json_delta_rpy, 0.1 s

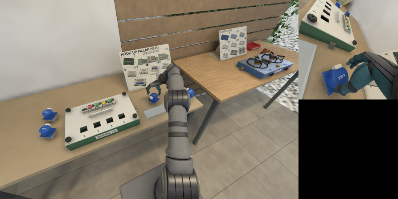R 581 -178 93, 0 0 -100, 60 80 0, 59, tips 13 3 104, 18 75 105, 3 75 105. Base. Camera 14 123 665, 64 -30 -70, -43 -90 0

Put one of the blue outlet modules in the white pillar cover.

{"arm": {"position": {"x": 0.1, "y": 0.1, "z": -6.1}, "grip": 0.61, "thumb": {"thumb_x": 0.0, "thumb_y": 1.8, "thumb_z": 0.0}, "index": {"index_x": 0.0, "index_y": -1.5, "index_z": 0.0}, "middle": {"middle_x": 0.0, "middle_y": -1.4, "middle_z": 0.0}}}
